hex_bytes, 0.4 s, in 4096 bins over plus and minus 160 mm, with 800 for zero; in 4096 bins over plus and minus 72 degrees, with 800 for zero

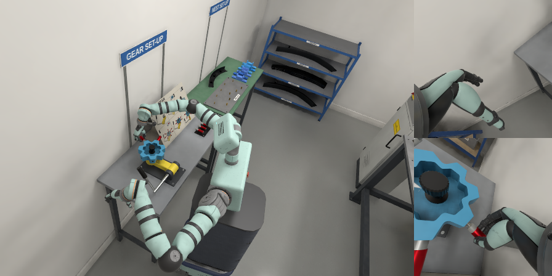R -227 1172 1132, 29 94 19, -73 34 -59, 13, tips 11 28 104, 19 54 105, 3 54 105. L -234 1056 607, 0 100 0, 97 0 -25, 81, tips 13 10 103, 18 -89 104, 3 -89 105. Base. Camera 1301, 11 69 71, 99 -15 0

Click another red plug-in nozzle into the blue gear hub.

8407FD801800800800FFF8117FE7F38008008007FC7F77F08037FF7FF800800800000800800800800800800800800800800800800
